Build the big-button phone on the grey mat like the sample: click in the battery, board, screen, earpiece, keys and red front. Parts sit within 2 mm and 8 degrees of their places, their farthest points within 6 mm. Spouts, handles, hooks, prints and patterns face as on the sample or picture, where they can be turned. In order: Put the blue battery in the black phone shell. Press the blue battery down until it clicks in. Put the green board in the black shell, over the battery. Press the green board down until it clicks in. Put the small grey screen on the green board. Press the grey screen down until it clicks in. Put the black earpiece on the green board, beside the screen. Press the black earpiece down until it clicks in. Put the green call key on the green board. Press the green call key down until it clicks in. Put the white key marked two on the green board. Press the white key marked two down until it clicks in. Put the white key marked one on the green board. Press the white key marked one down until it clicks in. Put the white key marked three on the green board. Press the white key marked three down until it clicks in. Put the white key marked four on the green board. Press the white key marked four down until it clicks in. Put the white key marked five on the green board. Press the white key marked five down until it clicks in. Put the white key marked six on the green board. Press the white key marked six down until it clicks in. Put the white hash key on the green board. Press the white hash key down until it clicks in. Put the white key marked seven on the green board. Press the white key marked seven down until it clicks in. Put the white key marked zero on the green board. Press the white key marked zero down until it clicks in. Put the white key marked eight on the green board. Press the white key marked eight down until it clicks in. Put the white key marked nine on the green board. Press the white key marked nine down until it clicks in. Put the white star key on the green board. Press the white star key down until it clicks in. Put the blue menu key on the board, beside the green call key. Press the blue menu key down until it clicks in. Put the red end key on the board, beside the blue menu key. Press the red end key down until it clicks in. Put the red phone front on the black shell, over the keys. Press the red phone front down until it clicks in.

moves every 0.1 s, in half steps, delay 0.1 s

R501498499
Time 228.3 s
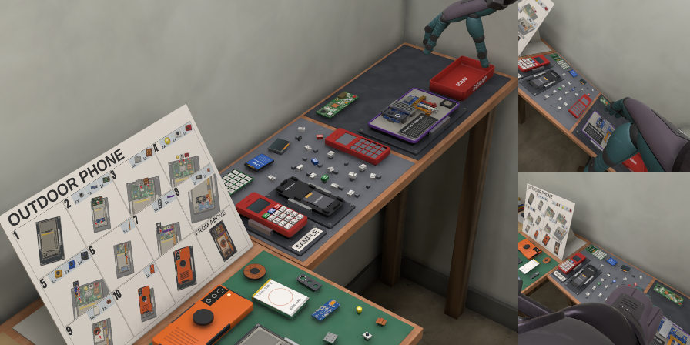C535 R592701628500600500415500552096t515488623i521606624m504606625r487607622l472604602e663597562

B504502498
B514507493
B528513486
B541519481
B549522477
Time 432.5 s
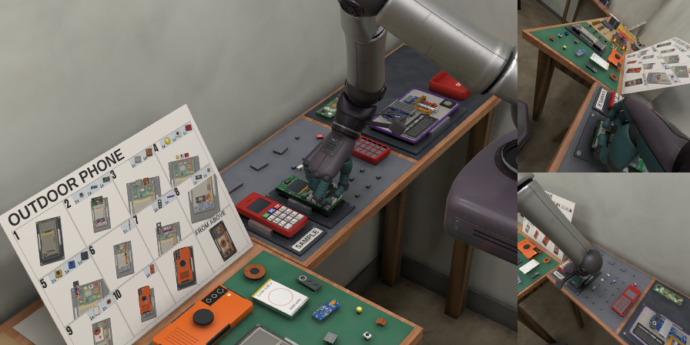C535 R530760588501600500430501428007t518531607i518561608m506544567r491541560l479540555e539635562

Rm500500505r500499504
Ri500501499m500500505r500499504l500500503
Rm500500504
Rr499500502
Rm500500502l500499501
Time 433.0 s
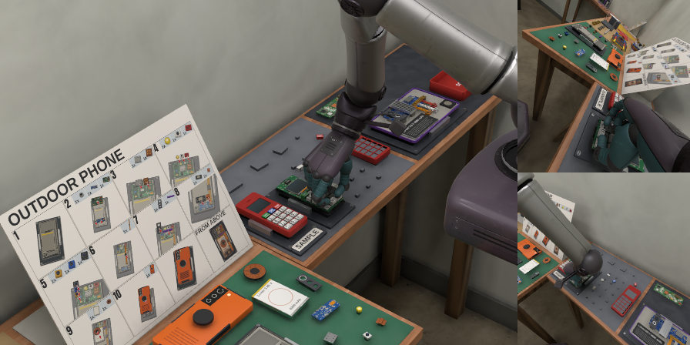C535 R530760588501600500430501428008t518530607i518564608m506543573r491540564l479540558e539635562

hold
Rt500498499i500502500r500500501
R503494500l500500501
R505492504
R513492520l501500501
R522498534500500503500
R521506531
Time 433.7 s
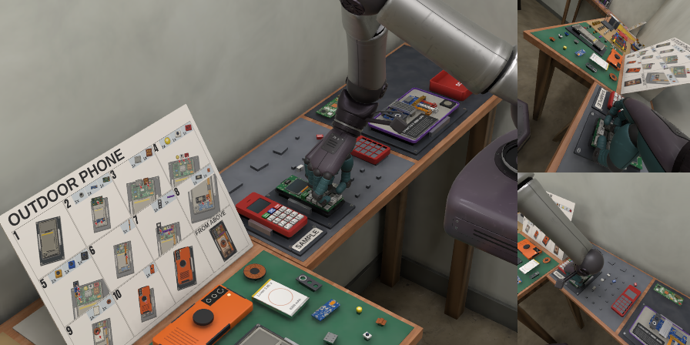C535 R531759590500600500430501428011t518529606i518566608m506543574r490540566l479540560e540635564

R514512518
R505516506
R503520502
R504524501i499500502
R504528501i499501503
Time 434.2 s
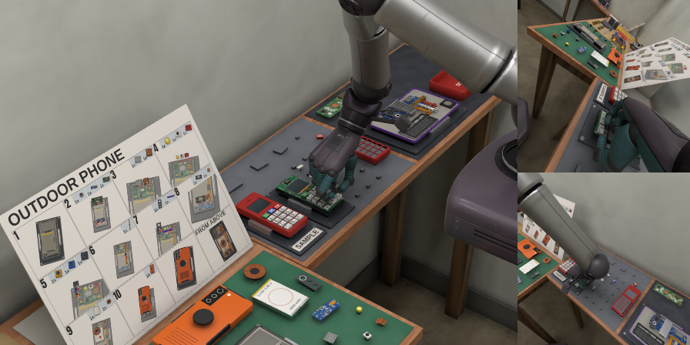C535 R532761593499600500430499428010t518529606i518564605m506543574r490540566l479540560e539637567

R507526500i499502505
hold
Ri498504508
Ri498505509
Ri498507510
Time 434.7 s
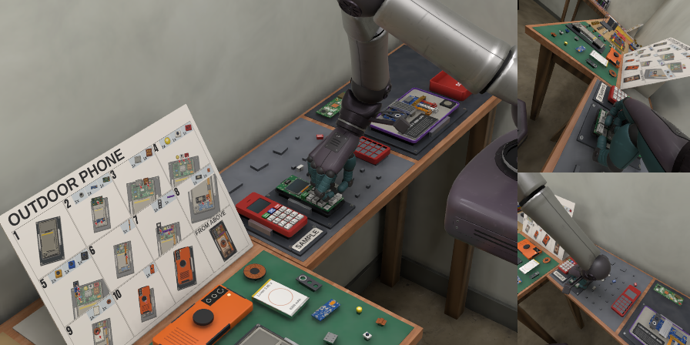C535 R532761593498600499430498429009t518529606i519562602m506543574r490540566l479540560e539638568

Ri497508511
R510526497i497509511
R511532496
R511534496
R512534497i497510510
hold
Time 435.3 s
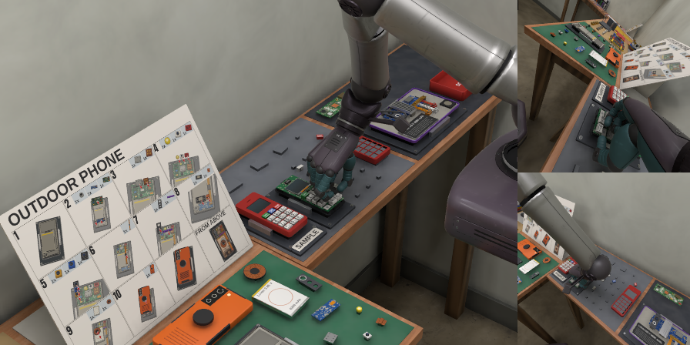C535 R531761593498600498430497429009t518529606i518561604m506543574r490540566l479540560e539638569

Ri497511510
Ri498509506
hold
R506534492i498507505
R506540492
R508542493
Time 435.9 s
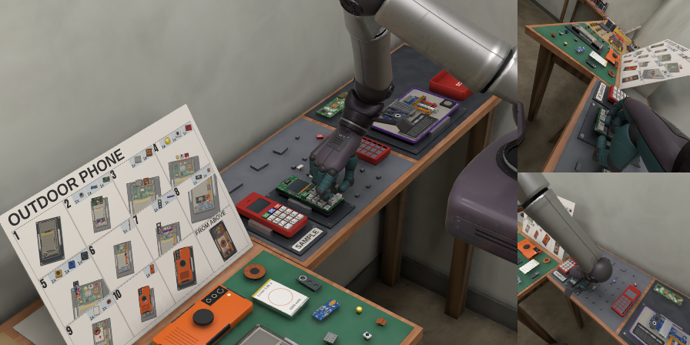C535 R532762594496600497430495429011t518529606i517565608m506543574r490540566l479540560e540639570

R508542493i498507506
Ri498506506
hold
hold
R505512491
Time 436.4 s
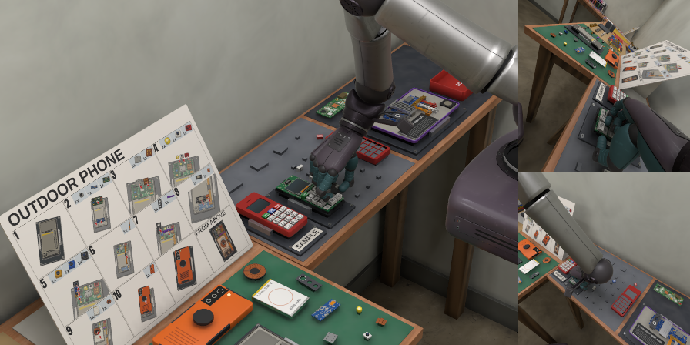C535 R532762594495600497430494429011t518529606i517565608m506543574r490540566l479540560e540639571

R503488490
R503476490i499505505
R502472491i499504503
R505478494i500501500
Ri501498498
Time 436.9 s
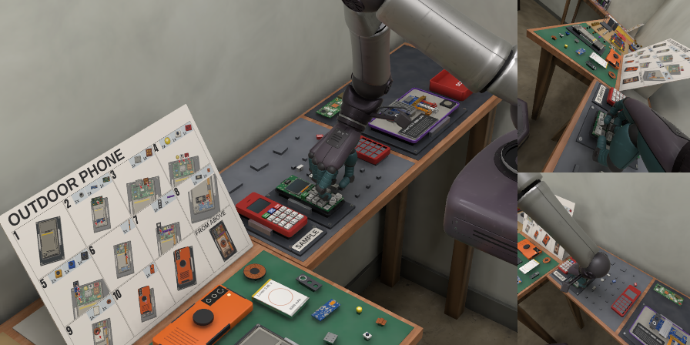C535 R532758593499600500430499428013t518529606i516571614m506543574r490540566l479540560e541635567

Ri501496496
Ri501496496
R502500501i501497497
hold
Ri500499499
hold
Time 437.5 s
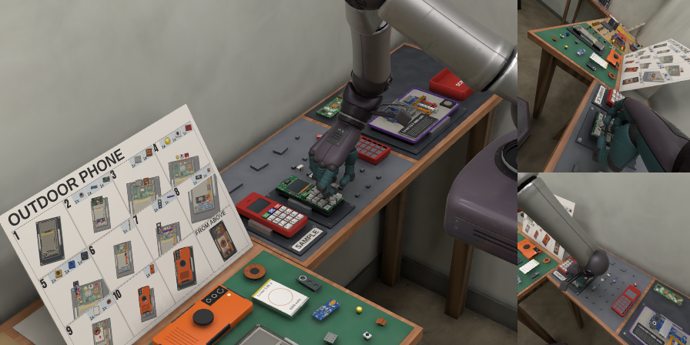C535 R533757593500600500430500428011t518529606i517565608m506543574r490540566l479540560e541634566

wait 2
R503492500500508500500t500503501i501497500
R501484498500518500500t500502500i501497499m500500499r500501499l500500499e504488488
R501484498500542500500t500503500m499500500r500501500l500499500e509478482
R501488496500566500500t500501499i500498499m500500499r500500499e512474481
R499496494500586500500t500501500i500499500m500500501r500500501e514472478
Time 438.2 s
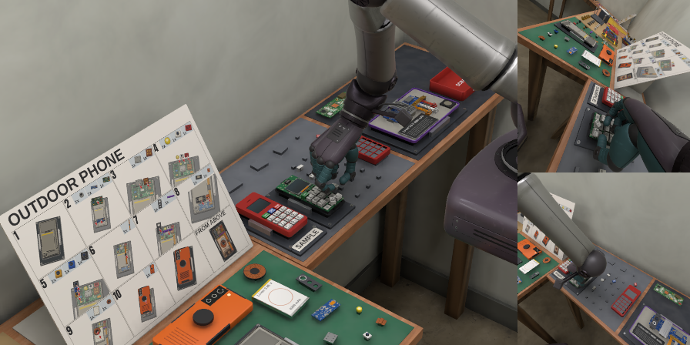C535 R532755592500600500416500445007t518531606i518563607m506543574r490540566l479539559e542631563

R498498493500594500500i500498500m501500500r500500499
R500500493500598500500t500499501i500500501m500500501r500500501
R500500493500598500500t500500501e506478449
R502500494500600500500
R500500493502600501500
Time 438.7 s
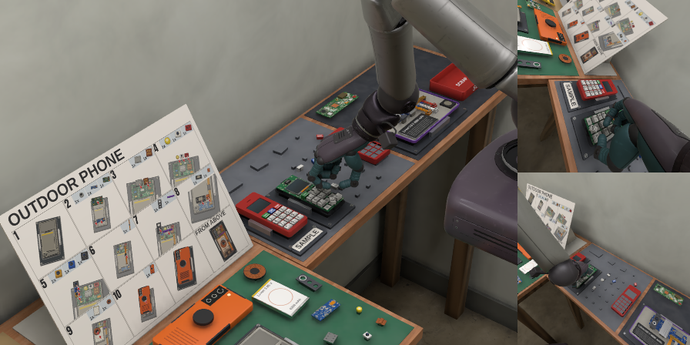C535 R532755591501600500401501515006t518531607i518562608m506543574r490540566l479539560e545625555

R500500493502600501500e498494405
R499500492502598501500t500500499
R499498492500598500500
R498498493500598500500
R498498493500596500500
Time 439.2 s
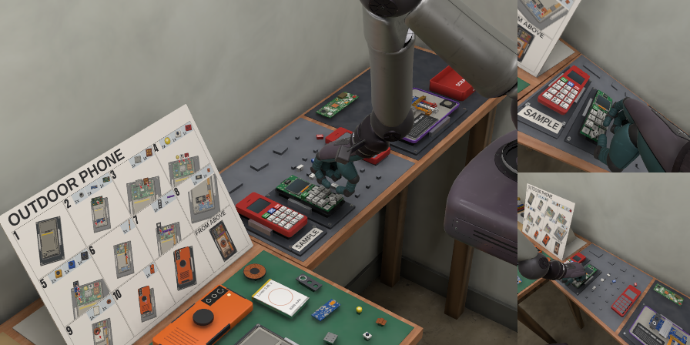C535 R532755590500600499439501579006t518532606i518562608m506543574r490540566l479539560e545624533

R497502490503590500500
R495506491502574501500
R495512494502554501500
R497518498500532500500
R500522500
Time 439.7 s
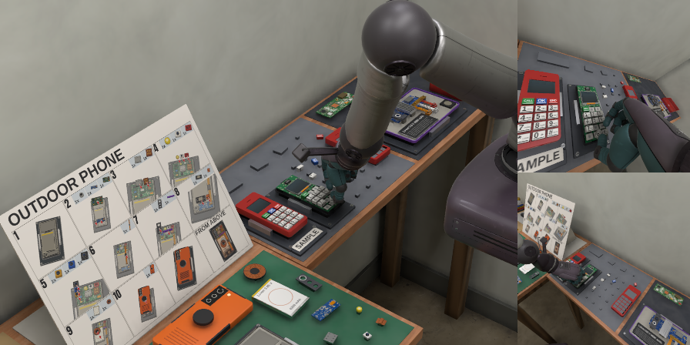C535 R531757588500600500484500599006t518532606i518562608m506543574r490540566l479539560e545632512

hold
R502508501
hold
hold
hold
hold
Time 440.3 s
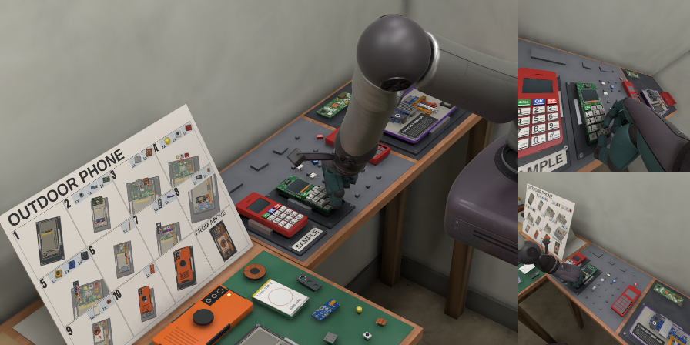C535 R531759588501600500488500599006t518532606i518562608m506543574r490540566l479539560e543637509

hold
hold
hold
R502498501
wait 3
R504502501502498501500
R504504501
R504506501
hold
hold
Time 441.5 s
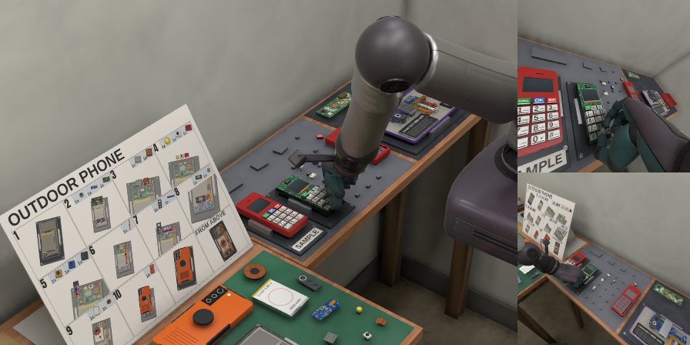C535 R531760588500600500487500599006t518532606i518562608m506543574r490540566l479539560e543637509

hold
Rt500505500i500495500
hold
Ri500495500
Rt500499499i500499499
Rt501502498i501496498m500500498r500500498l500501499
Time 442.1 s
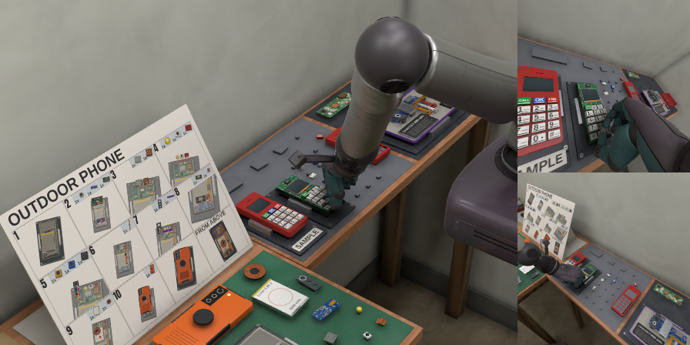C535 R531760588500600500487500599003t517533607i518559609m506543574r490540566l479539560e543637509

Rt501503498i501495497m500500497r500500497l501500497
Rm500500497
Rt500505498m500500497r500500497l501500497
R503498500m500500497r500500497
R503492500500508500500m500500497r500500497l500500497
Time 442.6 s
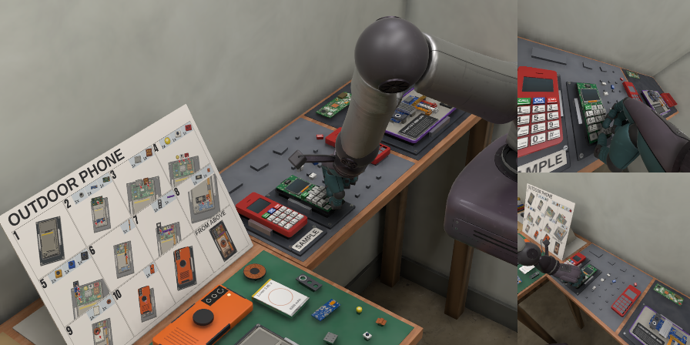C535 R531760588500600500487500599003t518533607i518558608m506543571r490540563l479539557e542637509

R503484500500518500500
R504486501500542500500m500500497r500501497l500501498
R503490502500568500500e505560431
R503496500500586500500e497580435
R503496500500592500500m500501498r500501499l500501499
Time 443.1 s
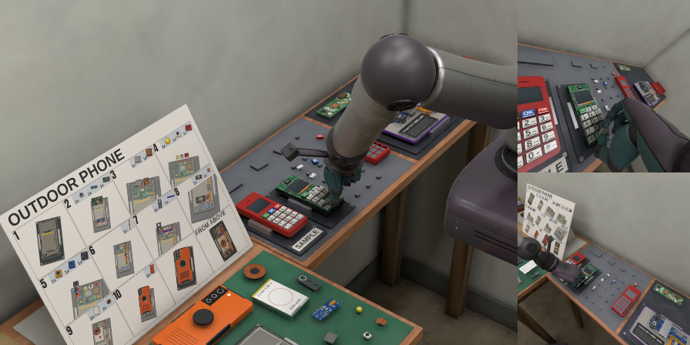C535 R531758588500600500515500599003t518533607i518558608m506543566r490541559l479540553e544646499

R503498500500584500500
R504500501500568500500
R504506501500546500500r499501499
R504510501498526499500
R503510500
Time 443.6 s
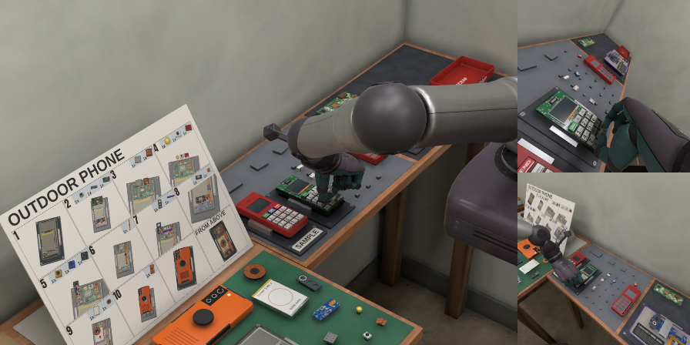C535 R531758588500600501562500579004t518533607i518558608m506544565r490542558l478541552e541655497

hold
hold
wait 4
Rt500502499i500498499
Rt501500500i500499500
Rt500498500i500502500
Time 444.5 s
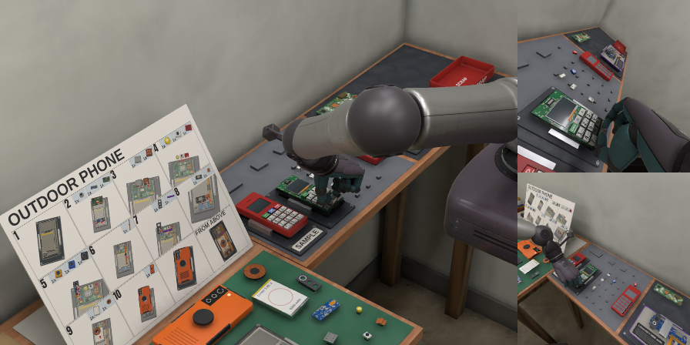C535 R531760588501600500565500576004t518533607i518558608m506544565r490542558l478541552e540657498

Rt500496501i500503500
Rt499498500i499505500m500500501r500500501l500500501
Rm500499505r500498503l501498503
Rt500501499i500501500m500499507r501497504
Rt500501499m500500506r501497504l501498503
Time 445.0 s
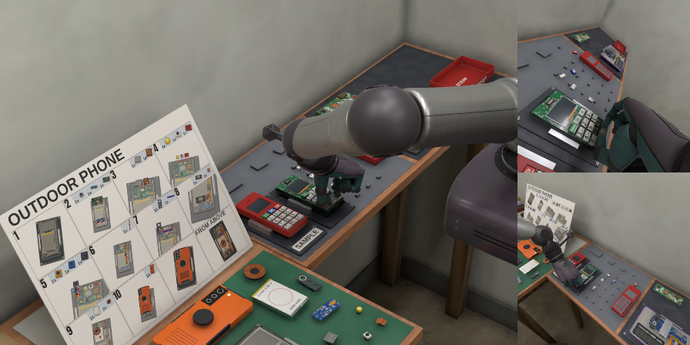C535 R531760588501600500565500576008t517530607i518563608m506544568r490541560l479540554e540657498

Rm500500504r500500502
Rr500500502l500500502
Rm500500502r500500502l500500502
Rr500500502
R503492500503500500500l500500502
R503480500504500498500r500501501
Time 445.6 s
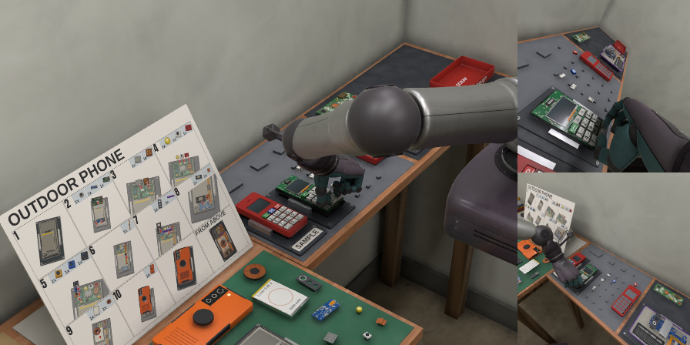C535 R531760588501600500565500576007t517531606i518562608m506543574r491539564l479538558e540657498

R501470496513500490500r500501501
R497464490526500480500r500501501
R497468488532500474500
R497476488527500478500
R500486493518500486500
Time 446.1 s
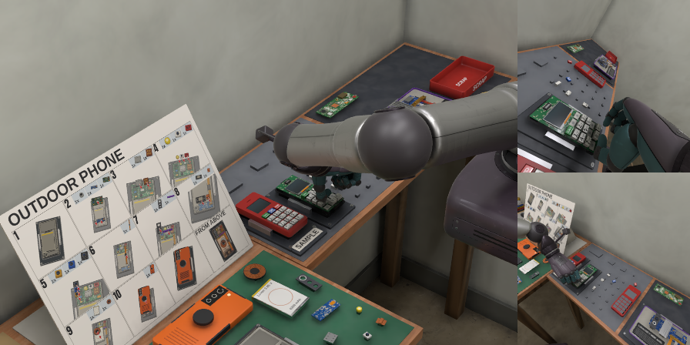C535 R531753587512598514564481574007t517531606i518562608m506544574r490540566l479539559e545666488

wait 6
R503500500
hold
hold
Rt504502501i499503501m500500501
R503500502t524514502i498517509m499500514r499499505l500500502
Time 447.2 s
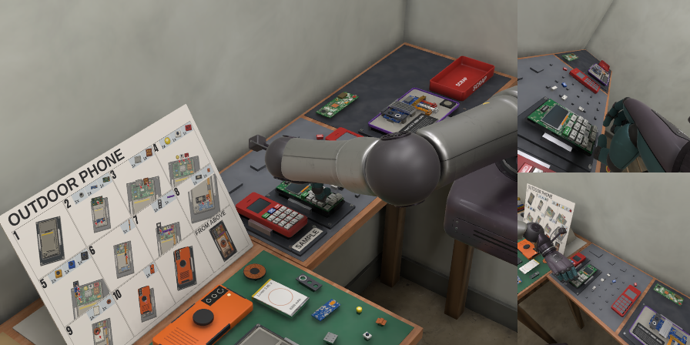C535 R531752587516597520563474573007t517531606i518562608m506544574r490540566l479539559e545668486

Rt542531495i500546509m497529546r498509535l500500514
Rt543546482i505569492m496582544r494551554l493523541
Rt522553470i510559481m499602515r493595532l483566536
Rt498546470i509534480m501577486r495589501l479577513
Rt488529479i505511491l487560486
